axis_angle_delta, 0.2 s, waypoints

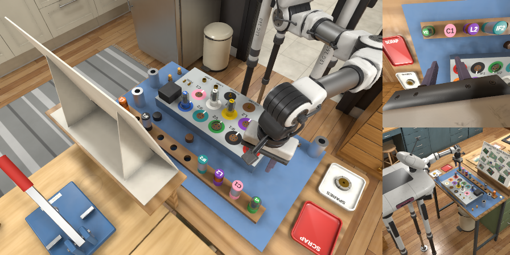R 777 226 1005, 0 -1 -100, 18 -98 1, 41. Base. Camera 1123 299 1572, -45 -39 -80, -66 75 0

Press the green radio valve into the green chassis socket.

position: 3.8 2.8 -1.8; rotation: 0.24 -0.45 0.86 1.0
base: 0.0 0.0 0.0
